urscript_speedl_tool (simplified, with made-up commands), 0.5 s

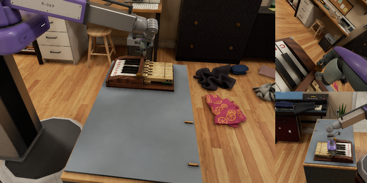R 36 562 1111, 0 100 0, -16 0 99, 16, tips 14 30 122, 24 61 123, 7 60 123, -8 29 68, -17 30 59. Base. Camera 663, 0 61 79, 100 0 0

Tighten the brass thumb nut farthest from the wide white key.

speedl(in_tool([0.000, -0.001, 0.002, 0.02, 0.00, 1.86]), a=5)
rq_move(253)
set_thumb([0.002, 0.000, -0.001])
set_index([0.000, 0.000, 0.000])
set_middle([0.000, 0.000, 0.000])
set_ring([0.000, 0.001, -0.004])
set_little([0.000, 0.000, 0.000])
set_base([0.000, 0.000, 0.000])
